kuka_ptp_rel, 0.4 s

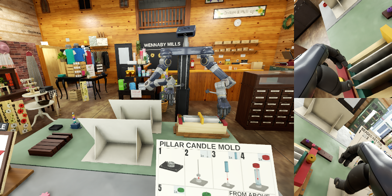R joints 57 38 -94 109 -8 -68 58, 529 -152 1058, 35 -2 -94, 93 -8 35, 35, tips 14 22 124, 24 72 125, 6 72 125, -10 40 66, -21 39 60. L joints 44 50 -77 79 28 -61 35, 597 207 992, -1 0 -100, -100 -2 1, 33, tips 15 -21 125, 24 -67 125, 6 -71 125, -10 -40 66, -21 -39 59. Torso joints 750. Base. Camera 1590 -178 1446, -94 -15 -30, -15 99 -3

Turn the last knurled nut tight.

R: PTP_REL {A1 -0.09, A2 -0.02, A3 0.02, A4 -0.13, A5 -0.04, A6 0.06, A7 0.04}
R: GRIP(34.9)
L: PTP_REL {A1 6.77, A2 0.20, A3 -1.40, A4 0.95, A5 3.56, A6 1.91, A7 -5.55}
L: GRIP(32.5)
L: SET_index({index_x -0.3, index_y -1.3, index_z 0.1})
SET_base({forward 0.0, left -0.1, turn_left -0.04})
